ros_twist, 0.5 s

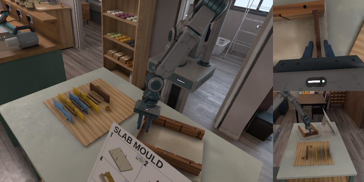R 557 178 865, 25 9 -96, 35 -94 0, 31. Base. Camera 1005 471 1454, -63 -50 -59, -67 74 9

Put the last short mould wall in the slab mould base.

twist: {linear: {x: -0.007, y: -0.068, z: 0.105}, angular: {x: 0.04, y: -0.07, z: 0.87}}
gripper: {position: 0.031}
cmd_vel: {linear: {x: 0.000, y: 0.000}, angular: {z: 0.000}}
